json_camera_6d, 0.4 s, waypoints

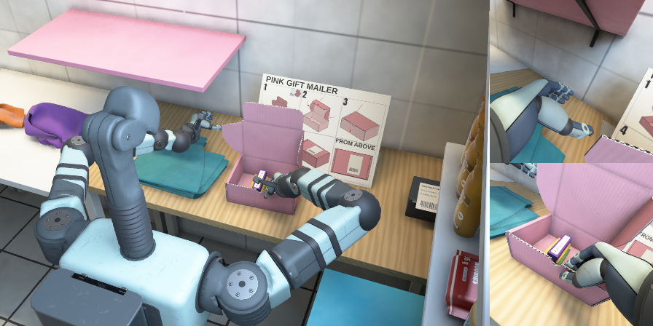R 69 93 1497, -42 59 69, 29 -63 72, 2, tips 13 31 104, 18 45 106, 3 46 105, -11 45 103. L -96 -136 1628, 82 -4 58, 50 55 -67, 66, tips 13 0 104, 18 -79 106, 3 -79 105, -10 -79 102. Base. Camera 1920, -3 -76 -65
{"right": {"position": [0.069, 0.093, 1.497], "rotation": [-0.856, -0.508, -0.095, 0.295, -0.631, 0.718], "gripper": 0.002, "thumb": [0.013, 0.031, 0.104], "index": [0.018, 0.045, 0.106], "middle": [0.003, 0.046, 0.105], "ring": [-0.011, 0.045, 0.103]}, "left": {"position": [-0.096, -0.136, 1.628], "rotation": [0.292, -0.834, -0.468, 0.499, 0.550, -0.669], "gripper": 0.066, "thumb": [0.013, 0.000, 0.104], "index": [0.018, -0.079, 0.106], "middle": [0.003, -0.079, 0.105], "ring": [-0.010, -0.079, 0.102]}, "base": [0.000, 0.000, 0.000]}

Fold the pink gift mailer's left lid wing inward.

{"right": {"position": [0.068, 0.095, 1.497], "rotation": [-0.856, -0.509, -0.094, 0.295, -0.630, 0.718], "gripper": 0.000, "thumb": [0.015, 0.053, 0.095], "index": [0.016, 0.032, 0.100], "middle": [0.004, 0.040, 0.102], "ring": [-0.010, 0.043, 0.101]}, "left": {"position": [-0.097, -0.135, 1.624], "rotation": [0.253, -0.868, -0.427, 0.644, 0.480, -0.596], "gripper": 0.066, "thumb": [0.013, -0.001, 0.104], "index": [0.018, -0.078, 0.105], "middle": [0.003, -0.079, 0.105], "ring": [-0.010, -0.078, 0.102]}, "base": [0.000, 0.000, 0.000]}
